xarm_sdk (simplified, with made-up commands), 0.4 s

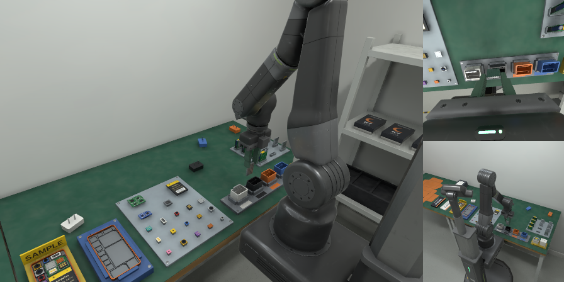R 322 -88 129, 0 -1 -100, 0 -100 1, 32. Base. Camera -154 569 643, 63 -61 -48, -66 -74 6
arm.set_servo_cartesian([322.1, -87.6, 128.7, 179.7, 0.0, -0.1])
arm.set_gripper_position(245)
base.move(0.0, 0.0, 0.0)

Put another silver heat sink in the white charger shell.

arm.set_servo_cartesian([291.3, -22.4, 121.9, 180.2, 0.1, -0.1])
arm.set_gripper_position(2)
